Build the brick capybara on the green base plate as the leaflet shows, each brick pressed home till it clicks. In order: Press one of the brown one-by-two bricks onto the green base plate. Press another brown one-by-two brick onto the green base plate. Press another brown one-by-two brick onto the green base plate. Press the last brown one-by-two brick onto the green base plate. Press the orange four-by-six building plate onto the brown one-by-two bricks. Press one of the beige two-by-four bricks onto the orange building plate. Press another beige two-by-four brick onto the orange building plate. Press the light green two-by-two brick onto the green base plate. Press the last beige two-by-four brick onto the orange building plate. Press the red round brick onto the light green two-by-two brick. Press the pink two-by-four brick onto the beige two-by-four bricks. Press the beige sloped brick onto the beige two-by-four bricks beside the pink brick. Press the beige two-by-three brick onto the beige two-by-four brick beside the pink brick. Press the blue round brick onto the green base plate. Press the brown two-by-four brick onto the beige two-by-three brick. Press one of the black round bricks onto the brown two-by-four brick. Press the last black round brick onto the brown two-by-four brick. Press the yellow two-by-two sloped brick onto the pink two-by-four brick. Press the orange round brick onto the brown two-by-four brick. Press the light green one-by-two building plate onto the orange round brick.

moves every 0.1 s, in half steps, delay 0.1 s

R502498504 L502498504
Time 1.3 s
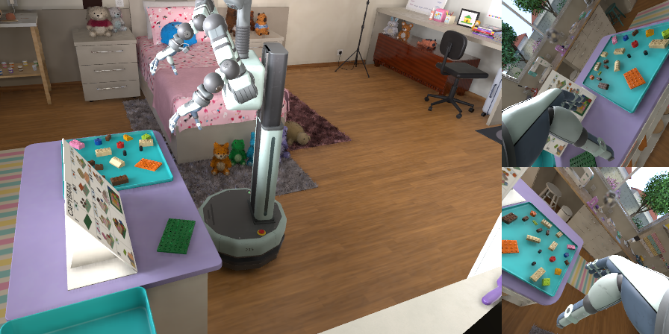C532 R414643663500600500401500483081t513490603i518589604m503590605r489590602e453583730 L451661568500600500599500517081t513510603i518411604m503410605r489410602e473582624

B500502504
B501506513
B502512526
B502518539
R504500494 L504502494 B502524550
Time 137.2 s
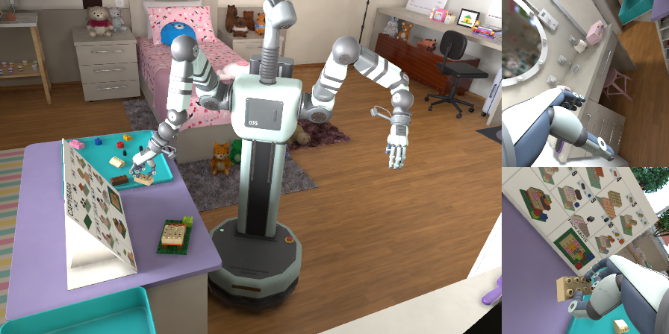C532 R415703544497600499408497461016t514519591i514558592m505537553r492536547e452592574 L629661531500600500514500599081t513510603i518411604m503410605r489410602e583582569

R574500400500472500500
R574500400500472500500
R573500401499474498500
R569502407499478498500
R561504418500482500500e524528471
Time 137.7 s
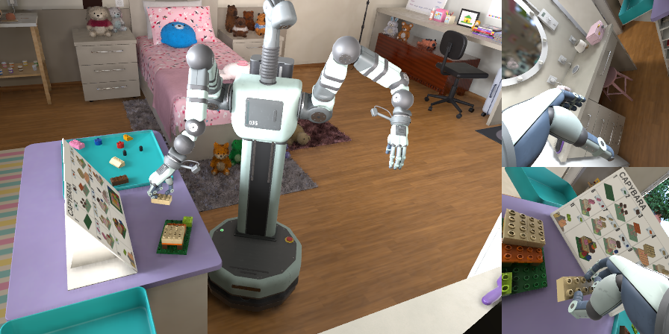C532 R436703515498600499421498439016t514519591i514558592m505537553r492536547e465596566 L629661531500600500514500599081t513510603i518411604m503410605r489410602e583582569

R549506435500488500500e509528473
R536508450
R521510470497498499500
R509510487
R504506498
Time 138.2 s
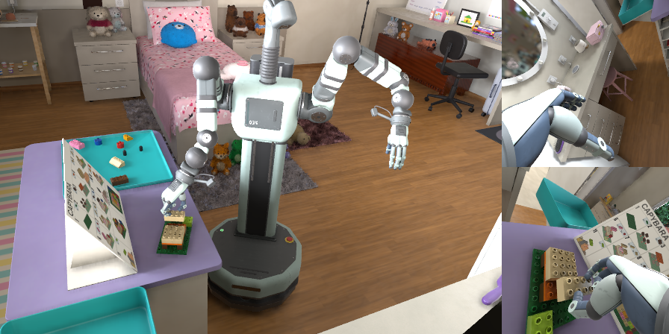C532 R448706498498600499427498431016t514519591i514558592m505537553r492536547e470603559 L629661531500600500514500599081t513510603i518411604m503410605r489410602e583582569

hold
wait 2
R498500501
hold
R499508503
R497516504499500498500
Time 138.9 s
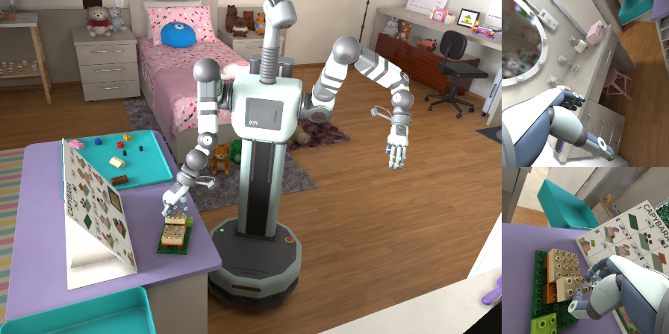C532 R449707497498600498427497431016t514519591i514558592m505537553r492536547e470604558 L629661531500600500514500599081t513510603i518411604m503410605r489410602e583582569

R496522502
R496522502
R498516501
R500508500
R498502501
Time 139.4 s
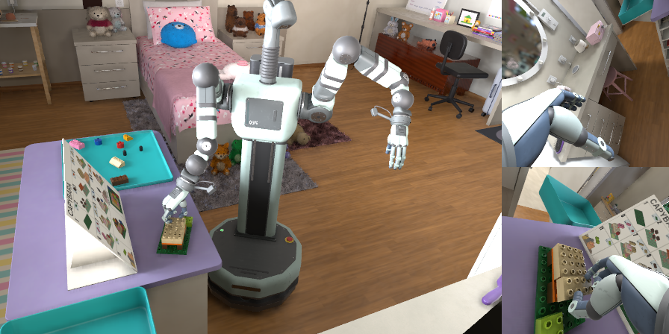C532 R449712497499600498427498431016t514519591i514558592m505537553r492536547e470608556 L629661531500600500514500599081t513510603i518411604m503410605r489410602e583582569

R498500501
R498502501
hold
hold
R499506503
R499510503
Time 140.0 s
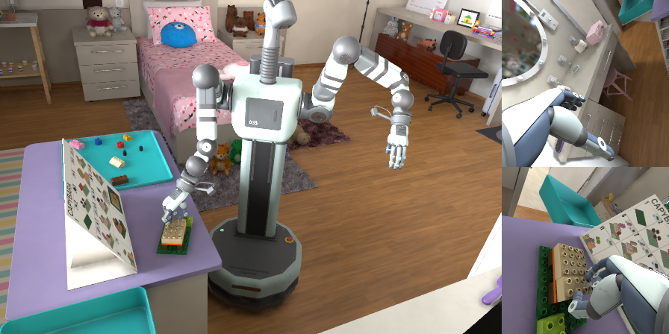C532 R449712497499600498427497431016t514519591i514558592m505537553r492536547e470608555 L629661531500600500514500599081t513510603i518411604m503410605r489410602e583582569

R499516503
R498522501501500502500
R498524501
R496528502
R497530504
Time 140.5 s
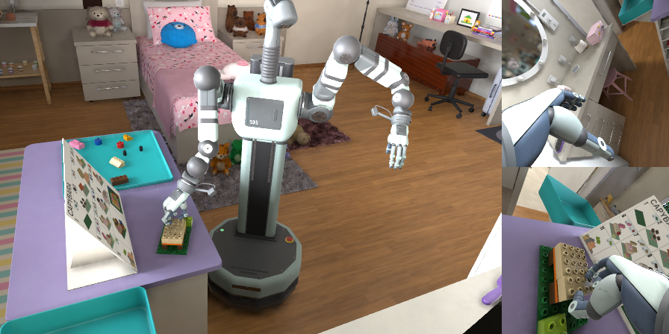C532 R449713497497600497427496432016t514519590i514559591m505537553r492536547e470610554 L629661532500600500514501599081t513510603i518411604m503410605r489410602e583582569

hold
R499524503
hold
R499524503504500498500
hold
Rt500504500i500495500
R498514501t500501500i500498500
R498506501t500499500i500500501
R496502502i500501500
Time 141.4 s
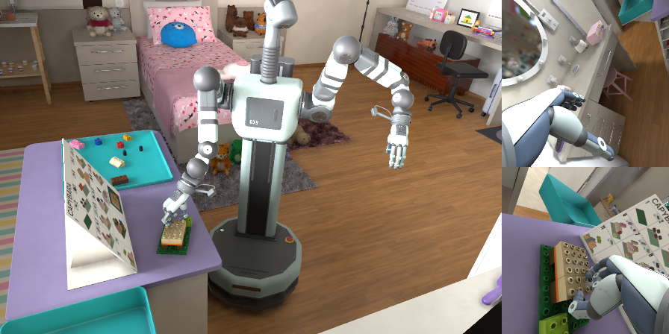C532 R449714497498600497427496432017t514519590i514559590m505537553r492536547e470610554 L629661532500600500514500599081t513510603i518411604m503410605r489410602e583582569

R497498504t500499500
R499494503t500498500i500502500
R499490503t500496500i500504500
R499482503m500500502r500499502
R497474508t499497501i499503501m500500505r500499504
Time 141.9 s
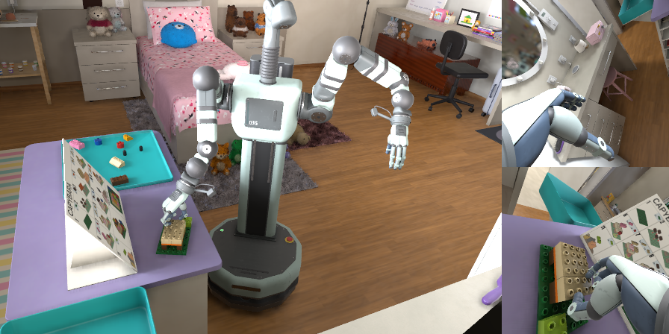C532 R449713497498600498427497431021t514516589i514562590m505537553r492536547e470609555 L629661531500600500514500599081t513510603i518411604m503410605r489410602e583582569

R481468525500502500500r500499504
R462468547500504500500m500500505r500499505
R441478572500508500500i500501500m500500504r500499504
R428488592500510500500m500499504r500500504
R422494601500512500500r500500502
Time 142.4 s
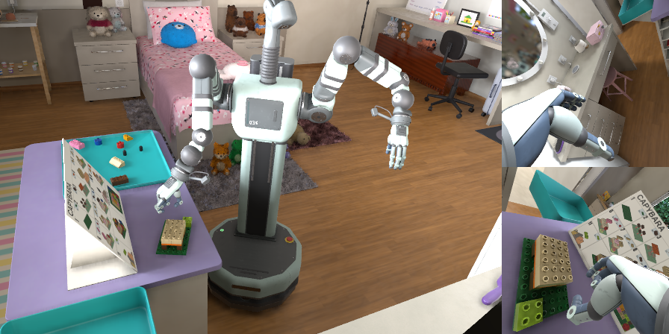C532 R441706506498600498425497434025t513513590i513565591m505537560r492534553e465601561 L629661531500600500514500599081t513510603i518411604m503410605r489410602e583582569

R420498602500516500500
R420500602502516499500
R420500602502516499500
R418498603500516500500
R421498604500516500500
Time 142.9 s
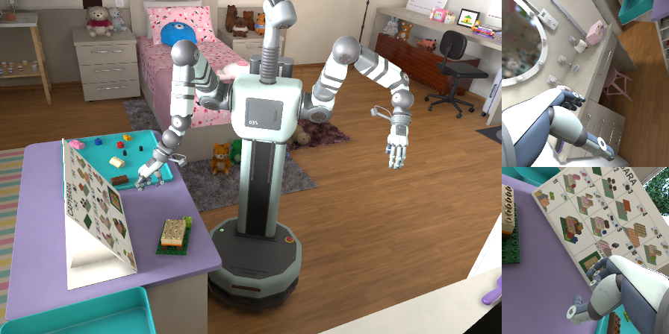C532 R420706535498600499417498445025t513513590i513565591m505536562r492534555e450594572 L629661531500600500514500599081t513510603i518411604m503410605r489410602e583582569

R422498606500518500500
R422498606500518500500
R425500607502516499500e444496578
R429500607502516499500e472494553
R433500610500516500500e493496523
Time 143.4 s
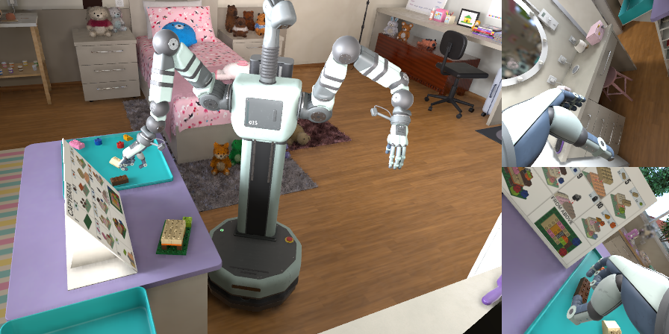C532 R398706564499600499409499459025t513513590i513565591m505536562r492534555e431591592 L629661531500600500514500599081t513510603i518411604m503410605r489410602e583582569

R433498611500516500500e495502504
R436498612500516500500e488510497
R440498615500518500500e478520491
R444498620500518500500e468530489
R448498620500516500500e460532508
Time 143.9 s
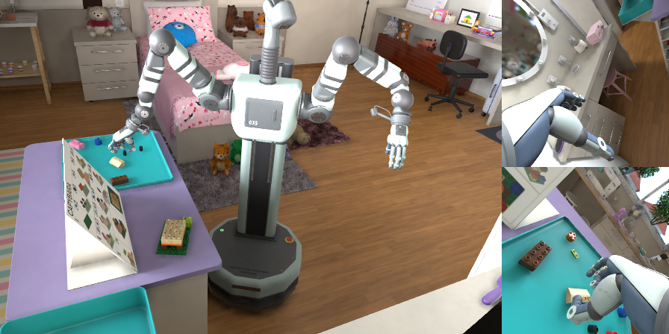C532 R381706594500600500404500474025t513513590i513565591m505536562r492534555e427593595 L629661531500600500514500599081t513510603i518411604m503411605r489410602e583582569

R454498622500516500500e453536522
R458502622500516500500e450536535
R464510610500512500500e447546534
R470520596500510500500e451550537
R477530573
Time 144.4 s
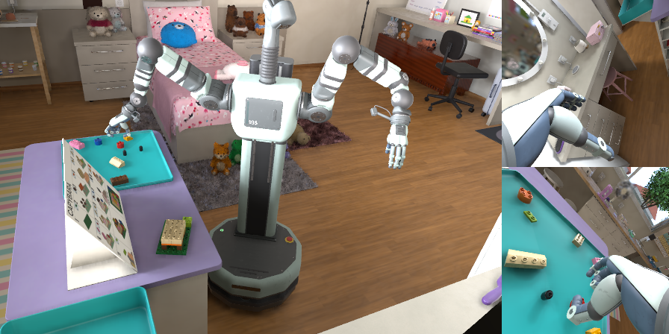C532 R368707627500600500401500487025t513513590i513565591m505536562r492534555e414604602 L629661531500600500514500599081t513510603i518411604m503410605r489410602e583582569

R484536545500504500500
R493532523
R500522509
R503510501
hold
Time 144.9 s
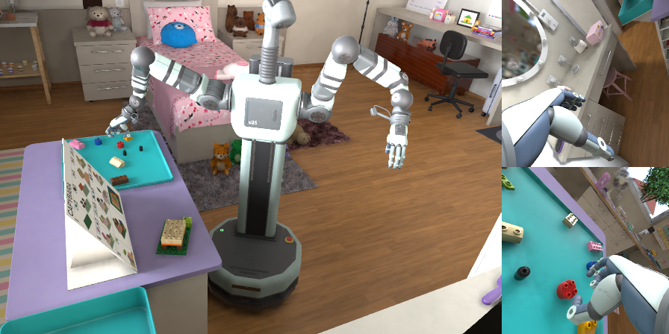C532 R365716639501600500400501491025t513513590i513565591m505536562r492534555e407613609 L628661531500600500514500599081t513510603i518411604m503410605r489410602e583582569

hold
hold
R503508501
R505518502
R505528502
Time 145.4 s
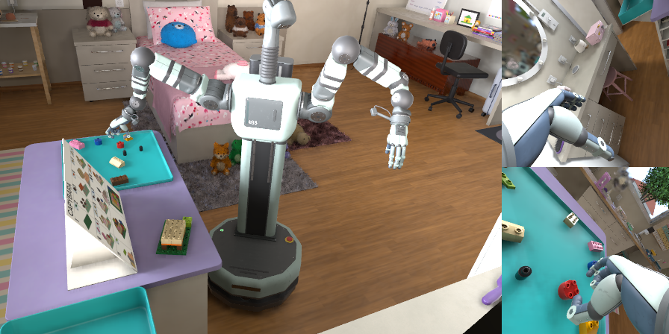C532 R365717638500600500400500491025t513513590i513565591m505536562r492534555e406614610 L628661531500600500514500599081t513510603i518411604m503410605r489410602e583582569

R504532500499500503500e486528504
R503526501e488528499
R501516502e492520497
R503508501
hold
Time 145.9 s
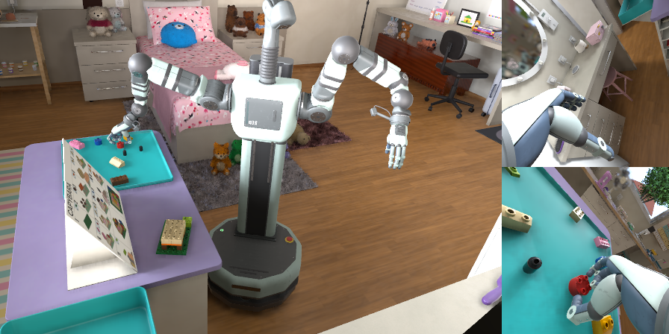C532 R365724638499600500400499491025t513513590i513565591m505536562r492534555e403620610 L628661531500600500514500599081t513510603i518411604m503410605r489410602e583583569

hold
hold
Rt500503500i500497500
Rt501504500i501495500
Rt501504500
Ri501495500
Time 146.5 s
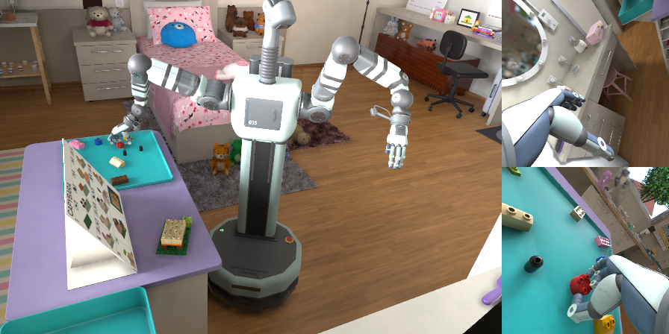C532 R365724638499600500400499491020t513516590i514562591m505536562r492534555e403620610 L628661531500600500514500599081t513510603i518411604m503410605r489410602e583582569

Rt500502500i500495500
Rt500499500i499500500
Rt500501499i500498499
Rt500504499i501495498m500500498r500500498
Rt500507498i501493497m500500497
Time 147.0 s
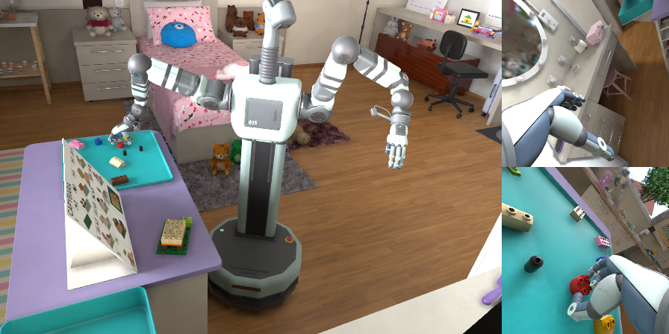C532 R365724638499600500400499491018t514517590i514559591m505536562r492534555e403620610 L628661531500600500514500599081t513510603i518411604m503410605r489410602e583582569

Ri501494498r500500497
R501492502t500508498i501492498m500500497
R501478502r500500498
R504458498t501507498m500500497r500500498
R506434490499498498500r500500498
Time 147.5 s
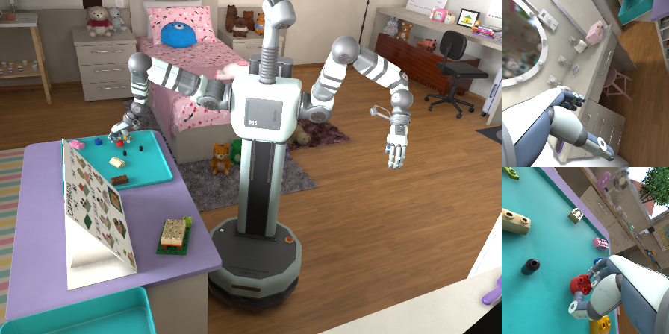C532 R365721638499600500400499491016t514519590i514558591m505536558r492534551e404619609 L628661531500600500514500599081t513510603i518411604m503410605r489410602e583582569

R508426465
R513438430500496500500m500500497r500500498
R519460400500492500500
R522482383500490500500
R527496376500490500500t500507498i502491497m500501499r500501499
